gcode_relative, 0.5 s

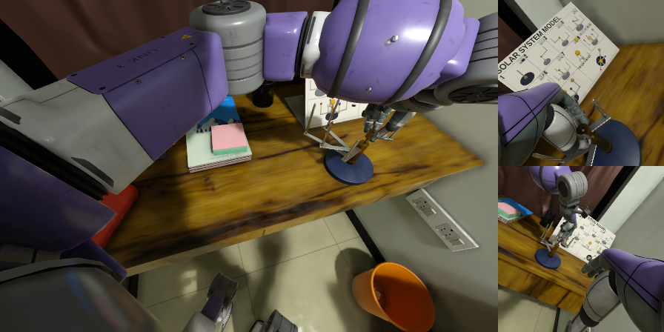R 400 -337 200, 21 15 -97, 79 56 26, 96, tips 15 -12 123, 21 106 124, 4 106 125, -13 107 122. L 585 -68 137, -1 -1 -100, -95 -32 1, 14, tips 15 -31 124, 23 -60 125, 6 -59 125, -10 -44 56. Base. Head 30 55. Camera 182 36 420, 50 29 -82, 50 -87 0

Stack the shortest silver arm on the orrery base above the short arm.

T2 G91 G1 X0.2 Y0.0 Z-17.8 A0.0 B0.0 C0.0 S0.0
